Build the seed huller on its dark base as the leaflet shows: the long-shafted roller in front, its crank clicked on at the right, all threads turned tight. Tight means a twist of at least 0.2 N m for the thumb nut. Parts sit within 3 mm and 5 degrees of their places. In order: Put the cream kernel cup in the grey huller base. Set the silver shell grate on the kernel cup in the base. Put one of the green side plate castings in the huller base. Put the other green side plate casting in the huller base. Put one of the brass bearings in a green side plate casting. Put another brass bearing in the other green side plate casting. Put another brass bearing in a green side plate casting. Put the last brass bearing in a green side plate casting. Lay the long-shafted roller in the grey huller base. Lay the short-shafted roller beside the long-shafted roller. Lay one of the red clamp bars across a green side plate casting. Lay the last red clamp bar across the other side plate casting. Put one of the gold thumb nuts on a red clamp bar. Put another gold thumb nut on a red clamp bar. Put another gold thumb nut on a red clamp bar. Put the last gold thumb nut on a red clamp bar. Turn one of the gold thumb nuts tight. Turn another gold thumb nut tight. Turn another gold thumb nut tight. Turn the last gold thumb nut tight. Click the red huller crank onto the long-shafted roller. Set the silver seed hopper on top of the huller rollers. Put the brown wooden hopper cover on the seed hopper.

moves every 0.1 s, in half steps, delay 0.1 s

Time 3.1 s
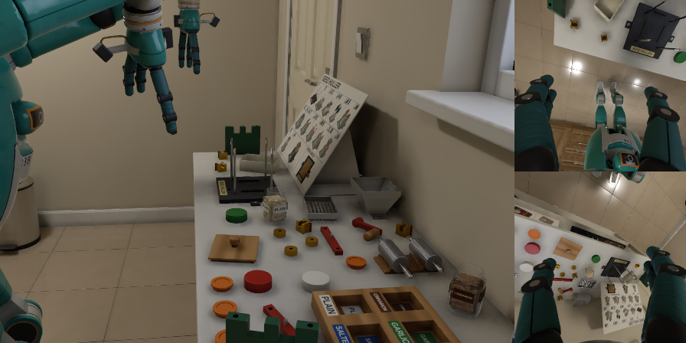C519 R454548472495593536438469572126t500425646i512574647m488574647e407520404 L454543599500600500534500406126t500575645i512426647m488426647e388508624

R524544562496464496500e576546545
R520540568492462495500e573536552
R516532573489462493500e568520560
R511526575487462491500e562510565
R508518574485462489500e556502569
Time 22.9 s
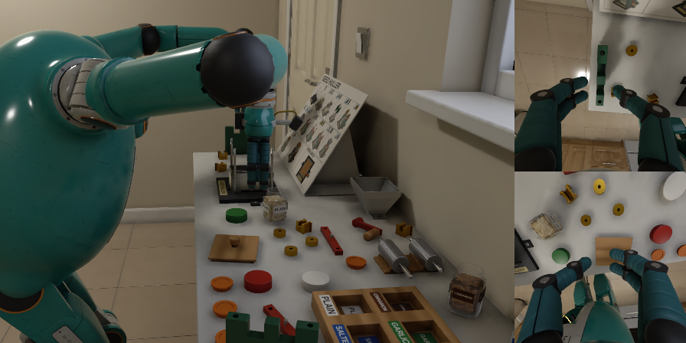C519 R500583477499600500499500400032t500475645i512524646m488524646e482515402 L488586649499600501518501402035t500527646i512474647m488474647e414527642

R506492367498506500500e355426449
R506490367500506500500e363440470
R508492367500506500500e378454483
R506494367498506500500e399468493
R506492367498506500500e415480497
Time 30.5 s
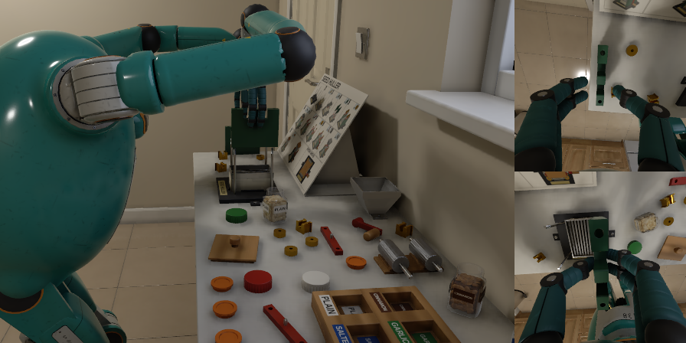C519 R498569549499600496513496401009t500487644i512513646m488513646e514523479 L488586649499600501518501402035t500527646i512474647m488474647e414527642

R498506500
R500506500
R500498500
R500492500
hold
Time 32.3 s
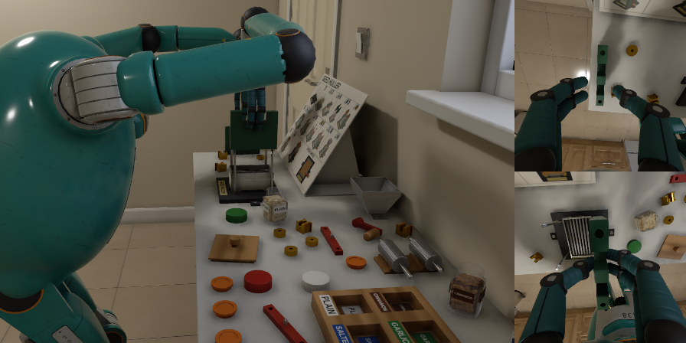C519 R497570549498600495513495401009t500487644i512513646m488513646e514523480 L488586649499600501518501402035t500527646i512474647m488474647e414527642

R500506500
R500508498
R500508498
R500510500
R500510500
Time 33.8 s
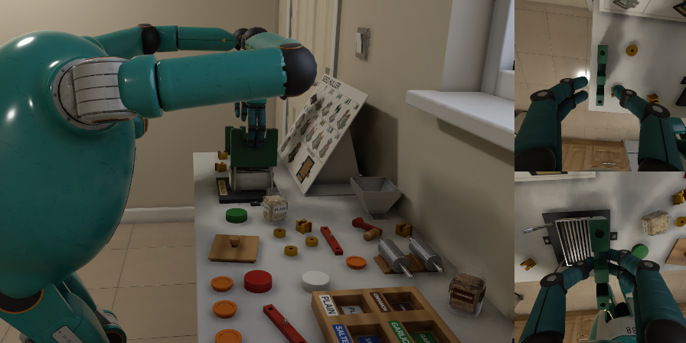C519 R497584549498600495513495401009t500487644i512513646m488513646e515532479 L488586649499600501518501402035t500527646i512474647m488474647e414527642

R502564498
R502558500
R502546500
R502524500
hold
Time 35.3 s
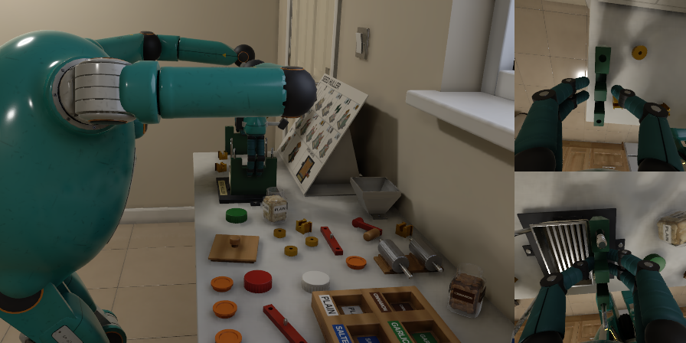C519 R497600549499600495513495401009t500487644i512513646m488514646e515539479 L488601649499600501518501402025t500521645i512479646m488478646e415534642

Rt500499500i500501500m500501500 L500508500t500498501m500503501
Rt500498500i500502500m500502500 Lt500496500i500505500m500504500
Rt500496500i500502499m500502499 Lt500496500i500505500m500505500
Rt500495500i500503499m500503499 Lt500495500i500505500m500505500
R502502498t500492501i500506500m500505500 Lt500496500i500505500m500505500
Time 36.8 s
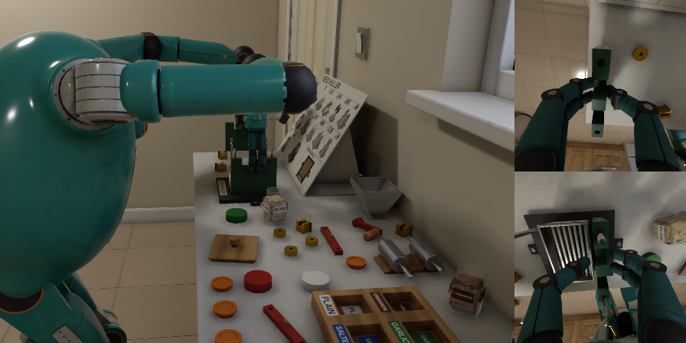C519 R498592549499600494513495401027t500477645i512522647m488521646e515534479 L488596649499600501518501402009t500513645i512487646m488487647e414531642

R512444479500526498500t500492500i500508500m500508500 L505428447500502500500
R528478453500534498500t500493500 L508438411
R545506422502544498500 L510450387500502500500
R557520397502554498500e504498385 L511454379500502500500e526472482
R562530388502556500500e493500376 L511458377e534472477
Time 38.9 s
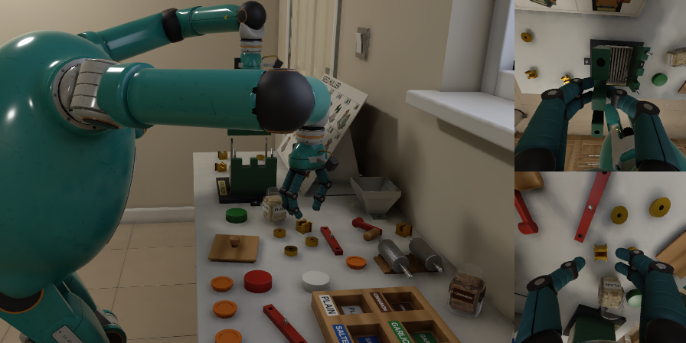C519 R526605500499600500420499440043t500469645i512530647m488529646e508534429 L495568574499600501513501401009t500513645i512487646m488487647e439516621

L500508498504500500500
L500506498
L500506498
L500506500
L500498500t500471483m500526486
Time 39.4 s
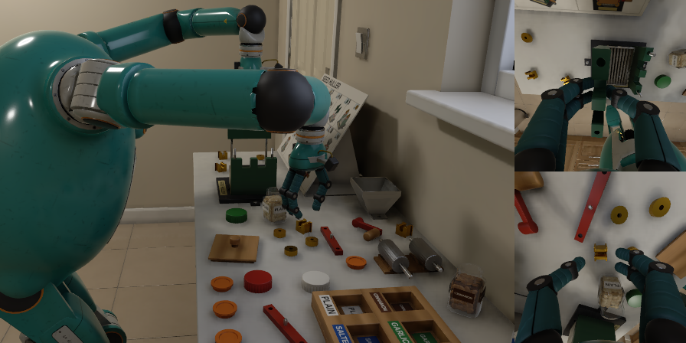C519 R526605500499600500420499440043t500469645i512530647m488529646e508534429 L495569573499600502513502401009t500513645i512487646m488487646e439517621

hold
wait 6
L502498502
hold
L500500498
L498498496
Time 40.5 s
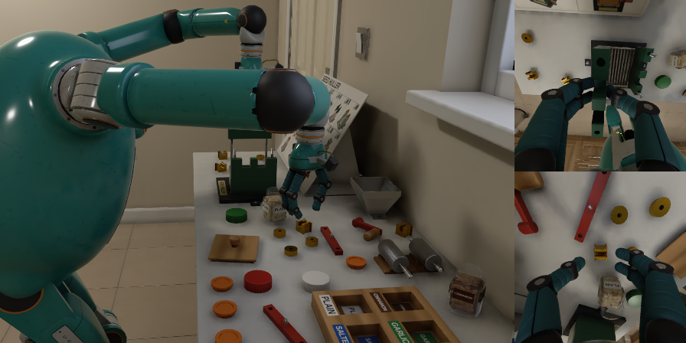C519 R526605500499600500420499440043t500469645i512530647m488529646e508534429 L495570574499600502513502401009t500513645i512487646m488487646e439517621

L496498498
L498498502
L500498504
L500502502
L500506500
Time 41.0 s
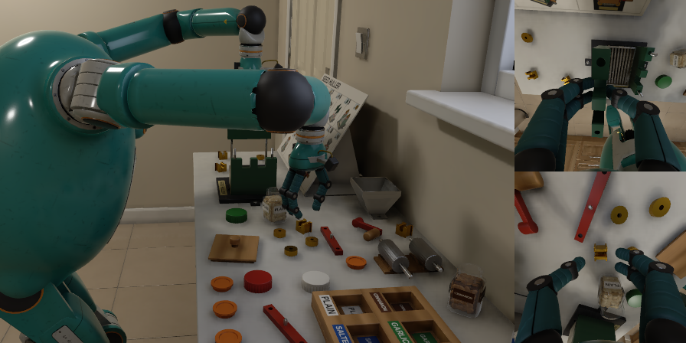C519 R526605500499600500420499440043t500469645i512530647m488529646e508534429 L495570574499600502513502401009t500513645i512487646m488487646e439517621

L500508500
L500508500
L500508498
L500508498
L500508498
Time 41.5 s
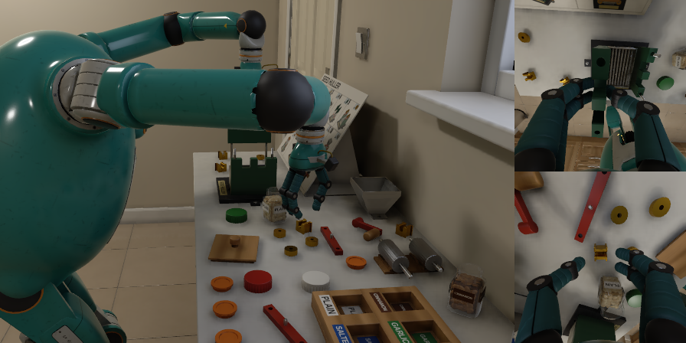C519 R526605500499600500420499440043t500469645i512530647m488529646e508534429 L495573574499600502513502401009t500513645i512487646m488487646e439519622

L500508498
L500506500
hold
hold
hold
L498524498
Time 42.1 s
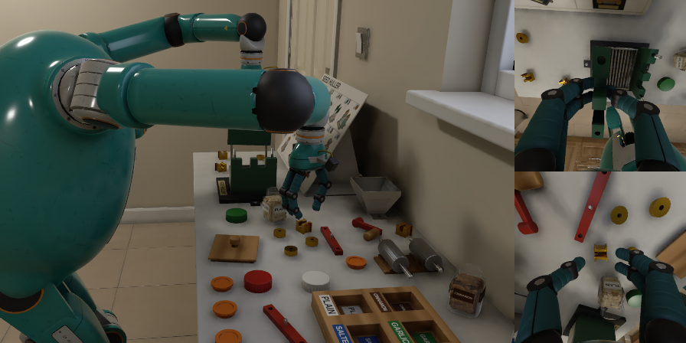C519 R526605500499600500420499440043t500469645i512530647m488529646e508534429 L495574574499600502513502401009t500513645i512487646m488487646e439519621

L498548498
L494570501500500502500
L498562500
L498564498
L498564500
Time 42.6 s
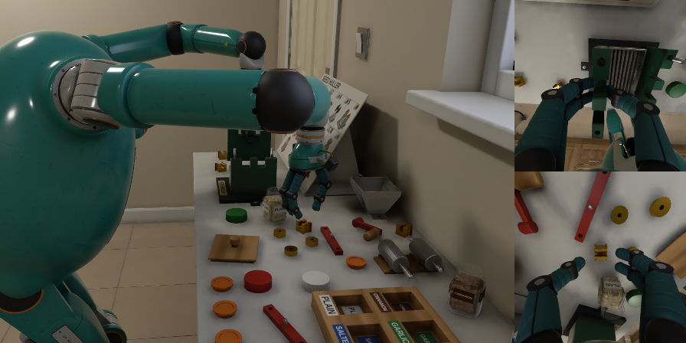C519 R526605500499600500420499440043t500469645i512530647m488529646e508534429 L495589574499600503513503401009t500513645i512487646m488487646e440528623

L498558500
L500546498
L500524500
hold
L498504500
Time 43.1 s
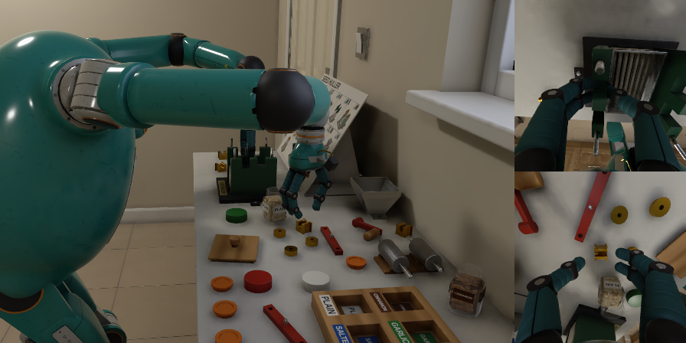C519 R526604500499600500420499440043t500469645i512530647m488529646e508534429 L494600573499600503513503401009t500513645i512487646m488487646e441533623

hold
R500504500
R498520502500504500500 Lt500472484
R498536502500508500500t500504500i500495500m500496500
R500542500t500505500
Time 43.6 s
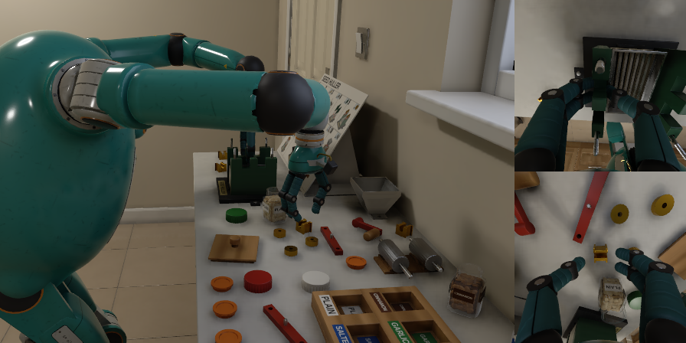C519 R526609500499600500418499443041t500470645i512529647m488529646e508536429 L494600573499600503513503401009t500513645i512487646m488487646e441533623

R500538500t500508500i500491500m500492500 L500506500t500479489i500519491m500519491
R500524500t500512500i500487500m500489500 Lt500492497i500507498m500507498
Rt500511500m500489500 Lt500501500i500499500m500499500
Rt500508498i500493498m500494499 L498506500500500502500t500502500i500498500m500498500
Rt500517492i500487494m500488495 Lt500503500i500497500m500497500
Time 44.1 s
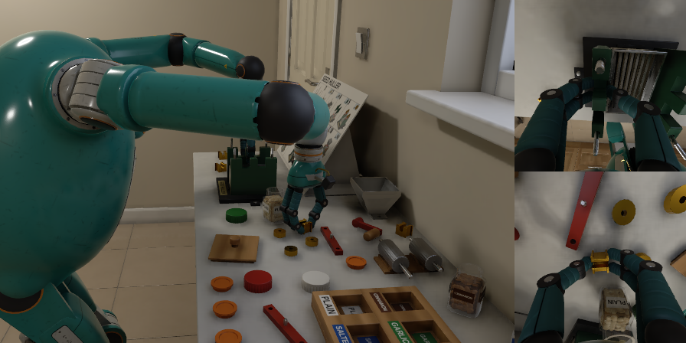C519 R525614500499600500418499443019t500481646i512518647m488518647e509539430 L494600573499600503513503401013t500515645i512484647m488484647e441533623

Rt500526486i500478490m500480491 Lt500504500i500497500m500497500
Rt500527485i500477490m500479491 Lt500507501i500494500m500494500
Rt500528484i500476489m500477490 Lt500508501
Rt500528485 Lt500507501i500497500m500497500
Lt500502500
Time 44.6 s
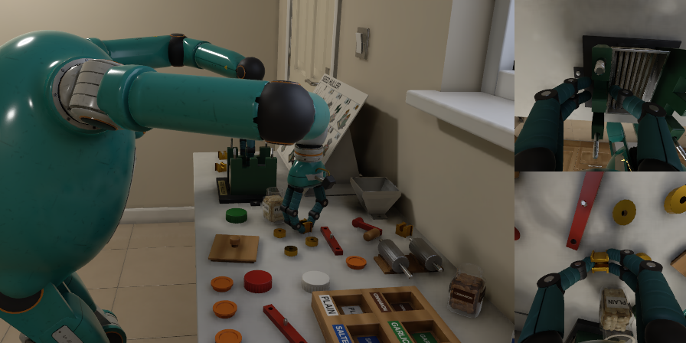C519 R526614500499600500418499443016t500484644i512517646m488517646e509539430 L494601573498600503513503401028t500523646i512479647m488479646e441533623

R500496500 L502496500
R500474500 L502476500
R500448500 L500452498t500499500
R498430502500490500500 L500428498500496500500
R495426507500478500500 L498422500500492500500t500504500i500495500m500495500
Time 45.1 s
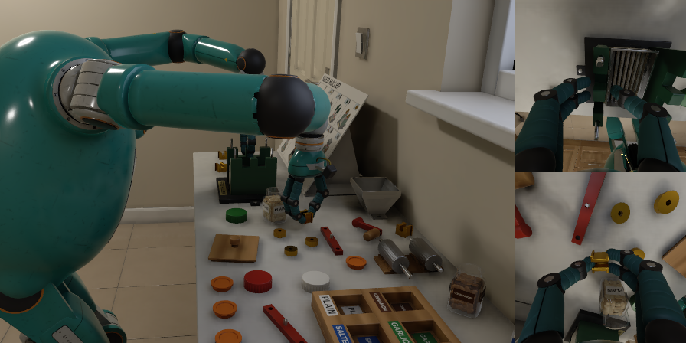C519 R526605500499600500419499441015t500484644i512517646m488517646e508535429 L494591573499600503514503401027t500523645i512479647m488479646e441528622

R479432532500466500500 L489442513500488500500t500508500i500492500m500492500e485462509
R461444558500454500500 L477474532500484500500t500507500
R443452585500444500500e526490570 L459508560498478500500
R433452600500440500500e528486592 L443532581498474500500
R427456605500438500500 L434548592498472500500
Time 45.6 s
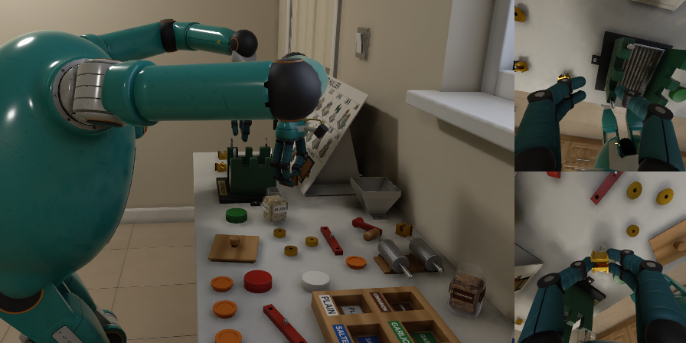C519 R514589517500600500453500412015t500484644i512517646m488517646e513531443 L486586585499600502531502405043t500531645i512471647m488471647e430524632

R427462607500438502500 L432556592498472500500
R429462605500440502500 L445556577500474500500
R431466600500442500500 L459558558500478500500
R443480583500452500500 L477554530500484500500
R459498562500466500500 L493544511500488500500
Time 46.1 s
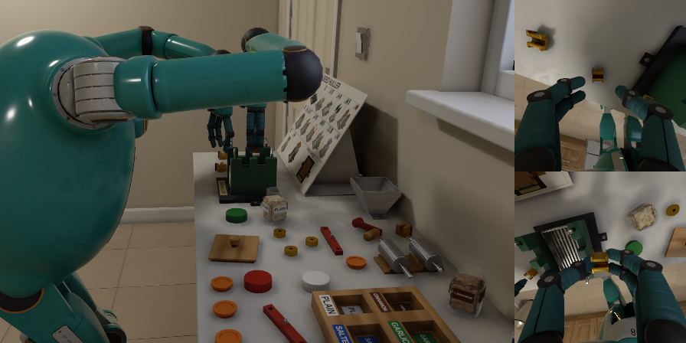C519 R495580544500600499505499400015t500484644i512517646m488517646e515529473 L473602603499600500551501414043t500531645i512471647m488471647e412531643

R479520532502482500500 L500526500
R493532509 L502508498500498500500
R500524500
hold
hold
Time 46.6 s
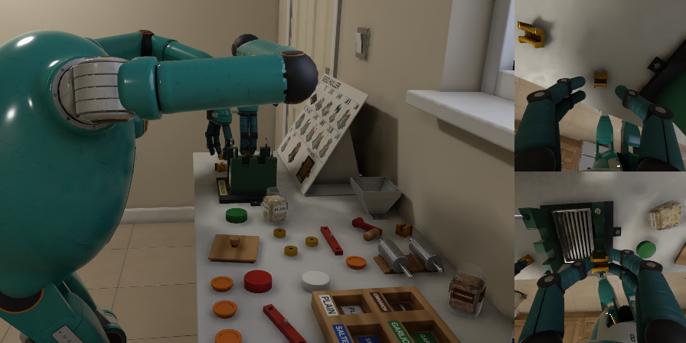C519 R493585548500600500513500401015t500484644i512517646m488517646e515532477 L473605603499600500554501416043t500531645i512471647m488471647e412532643

hold
R500500498 L500500500
R500504498500500502500
R500508498
R500510500
R500508500
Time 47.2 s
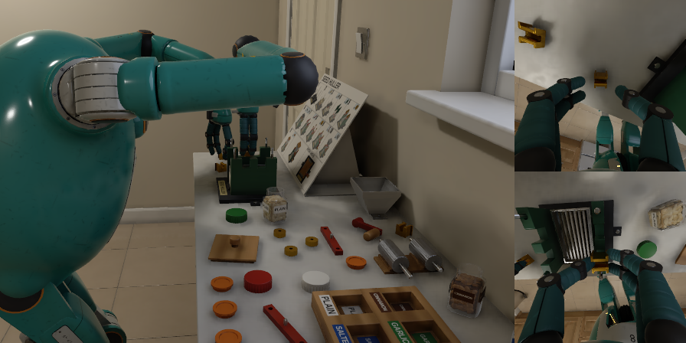C519 R493586548499600500513500401015t500484644i512517646m488517646e515533477 L473605603499600500554501416043t500531645i512471647m488471647e412532643

R500508500
R500508500
R500510500
R500510500t500527486
R500512498
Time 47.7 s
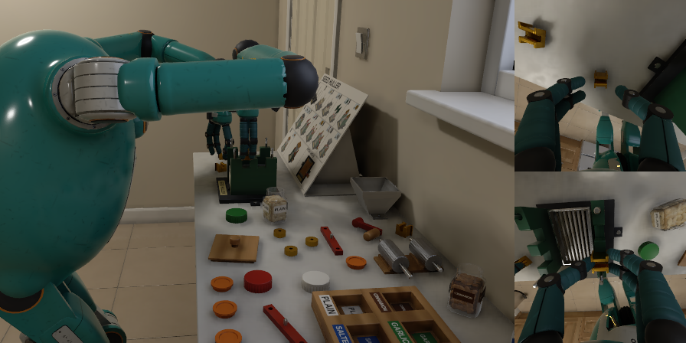C519 R493589548499600500513500401015t500484644i512517646m488517646e515535477 L473605603499600500554501416043t500531645i512471647m488471647e412532643

R500512500
R500512500
R500510500
R500510500
R500510500
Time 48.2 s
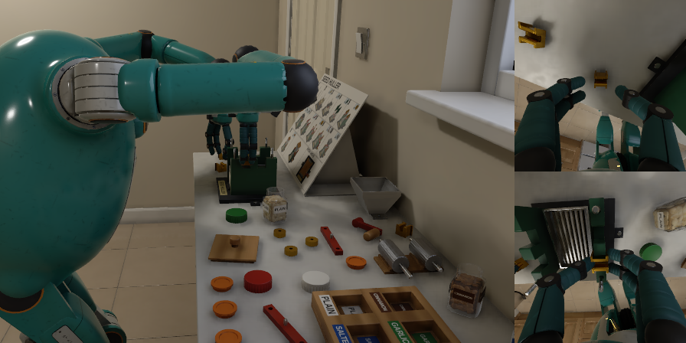C519 R493592548499600500513500401015t500484644i512517646m488517646e515536477 L473605603499600500554501416043t500531645i512471647m488471647e412532643

R500510500
R500506500
hold
hold
L502520500500498500500
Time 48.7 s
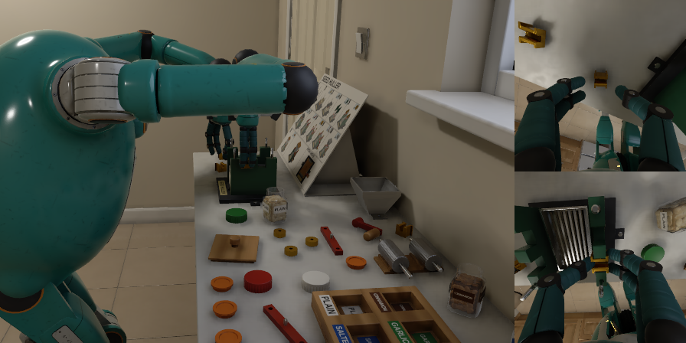C519 R493593548499600500513500401015t500484644i512517646m488517646e515537477 L473605603499600500554501416043t500531645i512471647m488471647e412532643

L502540500500496498500t500496500i500504500m500504500
L502546502t500496499i500503499m500503499
R500502500t500520491i500481493m500482493 L500540500t500487497i500510498m500509498
Rt500507497i500493498m500494498 L500524500t500494500i500506500m500506500
Rt500499500i500501500m500501500 Lt500490501i500510501m500510501
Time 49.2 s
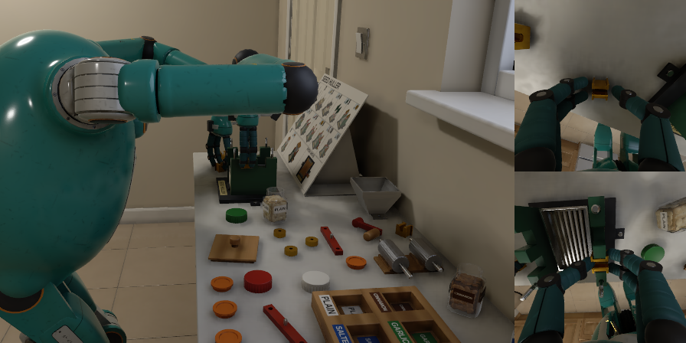C519 R493593548499600500513500401016t500483644i512517646m488517646e515537477 L473615603499600500555500417026t500521644i512478646m488477645e413537643

Rt500498500i500502500m500502500 Lt500497501i500503501m500504501
Rt500497500i500503500m500503500 Lt500488496i500509497m500509497
Rt500496500i500504500m500504500 Lt500479490i500516493m500516493
Rt500493501i500506500m500506500 Lt500472485i500522490m500521491
hold
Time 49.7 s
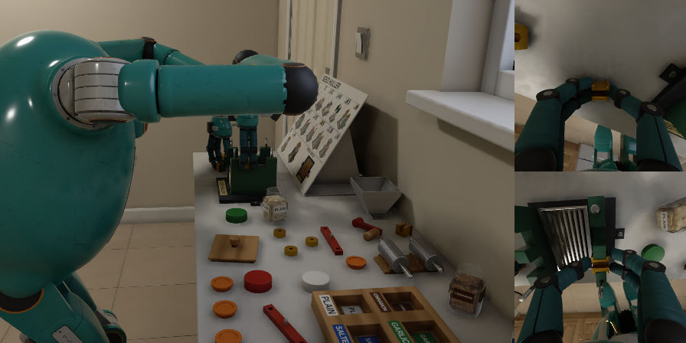C519 R493594548499600500513500401027t500478644i512522647m488522646e515537477 L473615603500600500555500417016t500516644i512483646m488483645e413537643

Lt500473485i500523490m500521491
hold
R500496500 L500496500
R500474500t500499500 L500478500e500482500
R502450500500502500500i500501500e500466500 L500452500
R504444498498508498500t500499500 L500420498500508500500
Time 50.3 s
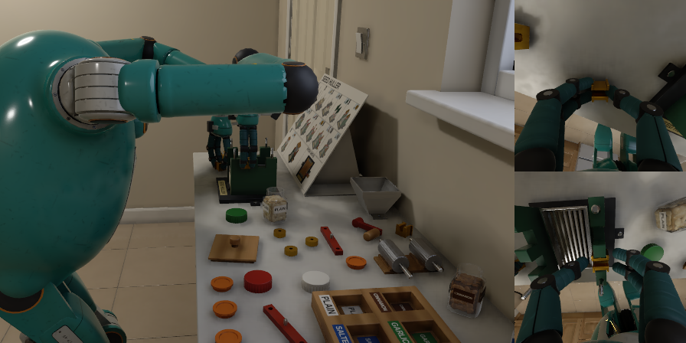C519 R493590548499600500513500401034t500474645i512525647m488526646e515534477 L473611603500600500555500417016t500516644i512482646m488483645e413534643

R511452489496514496500 L500398498500516502500
R535474465495522492500 L505402488500522502500
R563494442495530490500 L515414471500526500500
R583514422493534489500 L533432439500530500500
R591524414493534489500 L547448414500532502500e574474455
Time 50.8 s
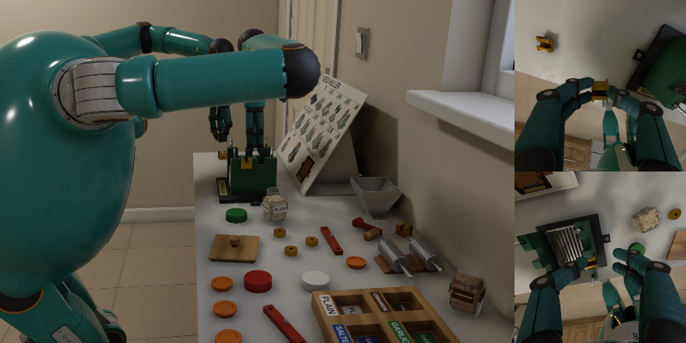C519 R505583537506600495490496401035t500473645i512526647m488526646e516529466 L477586596500600500536500407016t500516644i512482646m488483645e417524640

R595528411495536486500 L555464401500532502500
R597530411495536486500 L554476403500528500500
R597532413495534486500 L541494422498522500500
R597532417497534484500 L528508449498514500500
R602532423496536482500 L514524475500508500500
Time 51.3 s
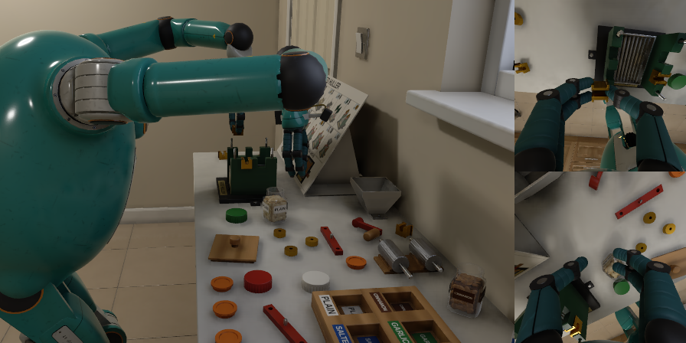C519 R532591513515598487457495410035t500473645i512526647m488526646e514531446 L489581574499600500514500401016t500516644i512482646m488483645e436523626

R604534431498534482500e491502467 L503530492
R612536444498534482500e497508486 L500522500500500498500
R617536460500536480500
R621538481500534480500
R617536502500530482500
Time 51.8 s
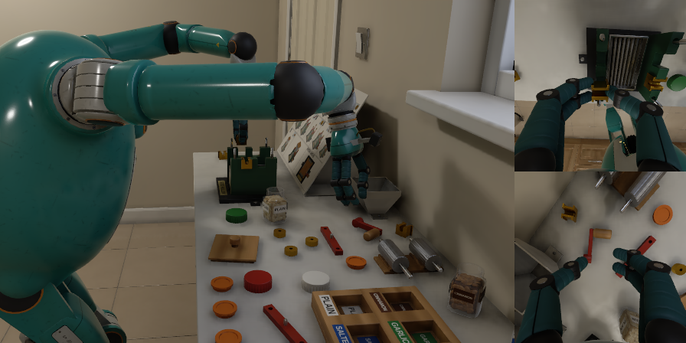C519 R559600500524595480432502427035t500473645i512526647m488526646e514535446 L489586573499600500513500401016t500516644i512482646m488483645e437525626

R589528512501524486500
R559518513501516490500
R529506509
R508502505
R500500502500500498500
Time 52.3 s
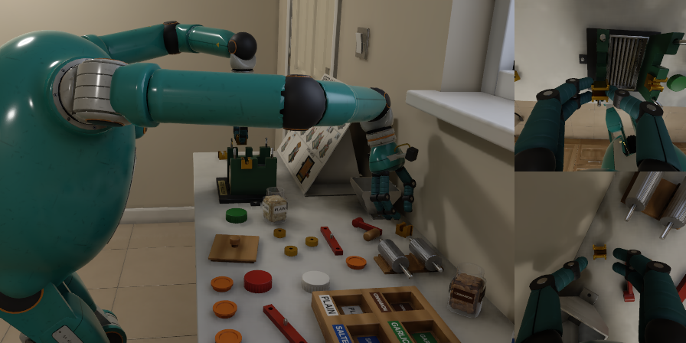C519 R578605501529593477422509439035t500473645i512526647m488526646e516540456 L489586573499600500513500401016t500516644i512482646m488483645e437525626

R498500502500500498500
hold
hold
L502500500
L504504500498504496500
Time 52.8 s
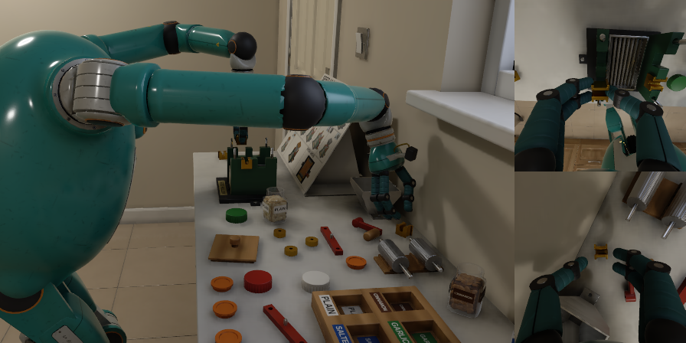C519 R577605501529593477422509439035t500473645i512526647m488526646e516540456 L490586573500600500512500401016t500516644i512482646m488483645e437525626

L504506500497506494500
L502506502
L500508502500502498500
L500508500
L500508500
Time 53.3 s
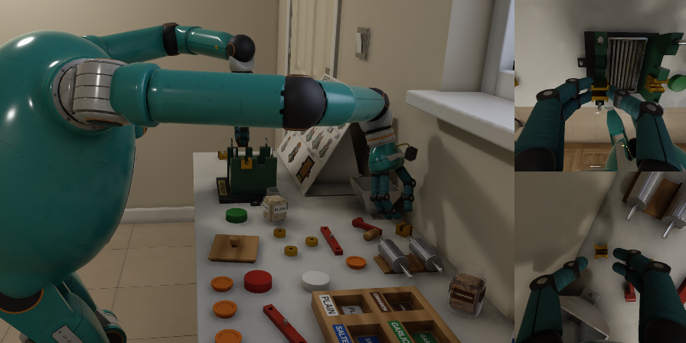C519 R577605501529593477422509439035t500473645i512526647m488526646e516540456 L490588573502600499509499400016t500516644i512482646m488483645e436526627

L500510500
L500512500
L500500500
hold
hold
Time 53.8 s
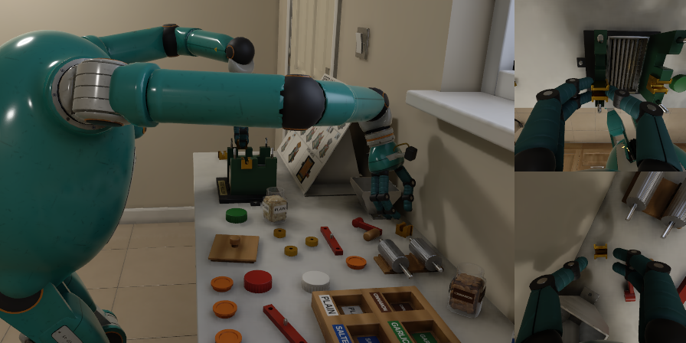C519 R577605501529593477422509439035t500473645i512526647m488526646e516540456 L490589573502600499509499400016t500515644i512482646m488483645e436527627

hold
hold
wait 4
L502502500
L502508500
L502512502t500474487i500524490
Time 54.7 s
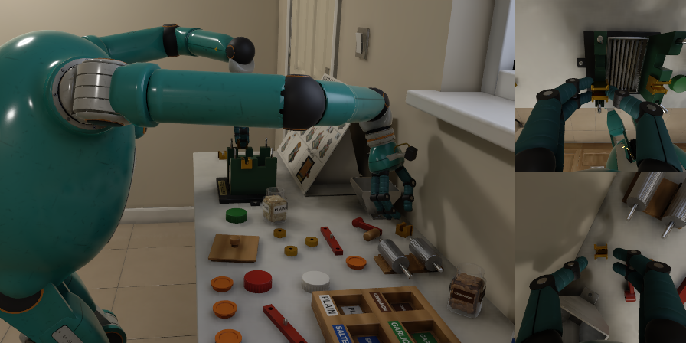C519 R577605501529593477422509439035t500473645i512526647m488526646e516540456 L490589573502600499509499400015t500515643i512482646m488483645e436527627

L500516502
L500514500
L500512500
L502512500
L502512500
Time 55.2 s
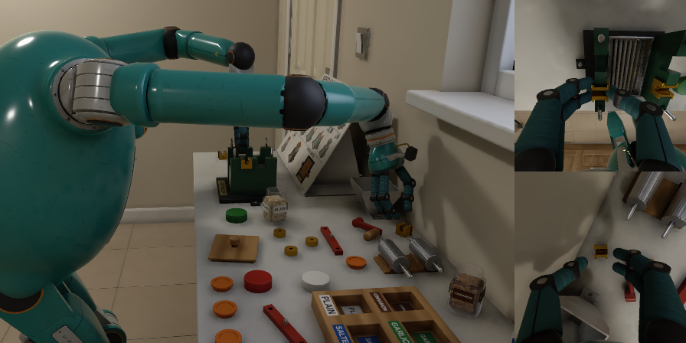C519 R577605501529593477422509439035t500473645i512526647m488526646e516540456 L490592573502600499509499400016t500516644i512483646m488483645e437529627

hold
hold
hold
R502506502490502501500
R504516502482502502500
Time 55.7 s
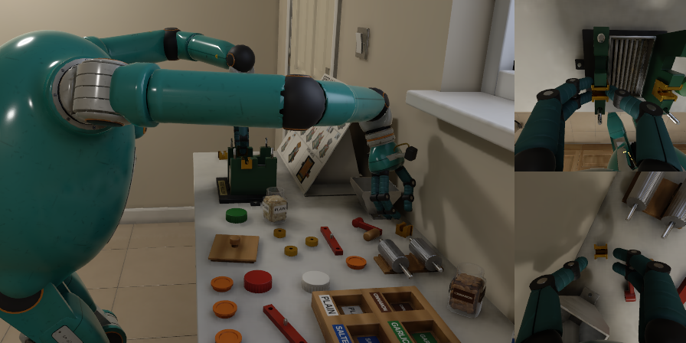C519 R577606501529592474421508439035t500473645i512526647m488526646e516540458 L490593573502600499509499400016t500516644i512483646m488483645e437529627

R508528499480502500500
R509534493482502500500i500499500
R509534489488502501500t500504499i500496499m500497500
R509528489t500503500i500496500 L500500500t500480490i500518492m500516494
R507516493t500511500i500489500m500490500 Lt500493497i500506498m500506498
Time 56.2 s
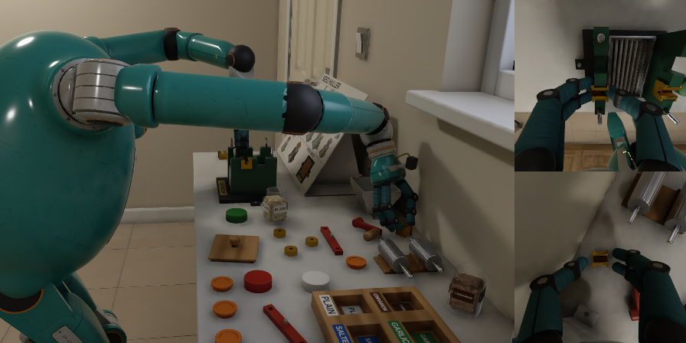C519 R580613499528588462420499440031t500475645i512524646m488524646e516545466 L490593573502600499509499400016t500516644i512483646m488483645e437529627

R502506498t500503500i500497500m500497500 Lt500501500i500499500m500499500
Rt500514495i500488496m500488497 Lt500502500i500498500m500498500
Rt500524489i500480492m500480493 Lt500503500i500497500m500497500
Rt500528485i500477490m500477490 Lt500503500i500496500m500496500
Rt500524488i500480492m500481492 Lt500507500i500495500m500494500
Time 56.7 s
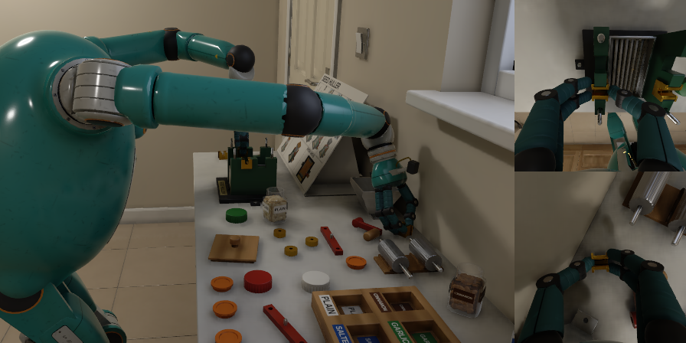C519 R580614499528588462420499440016t500484644i512517645m488517645e516545466 L490593573502600499509499400023t500520644i512479646m488480646e437529627

Rt500518492i500484494m500485495 Lt500506501m500496501
Lm500497501
Lt500502501
R500498502 L500496500m500499500
R495482508 L500478500
R485460515500498500500 L500458500
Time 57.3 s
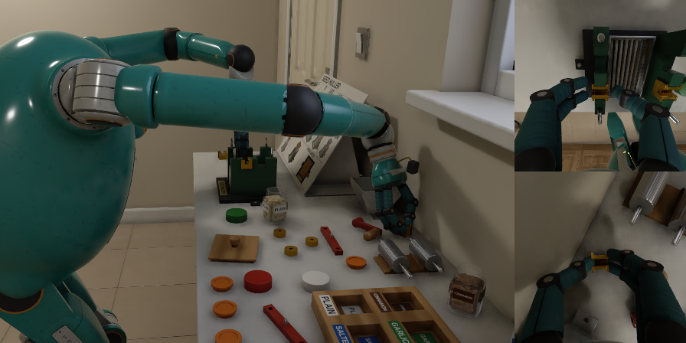C519 R580614499528588462420499440016t500483644i512517646m488517646e516545466 L490593573502600499509499400034t500526646i512475646m488475646e436528627

R467442515502492500500 L498446502500498500500
R449436513502486502500t500519492i500483494m500484494 L495448510500496500500t500504500i500495500m500496500
R431440514502480504500t500522489i500481492m500482492 L489474535500494502500
R416444525503472506500t500525487i500479491m500480491 L482502564500494502500t500504500
R405448542503466506500t500526486i500478490m500479490 L474524591500492502500m500498500
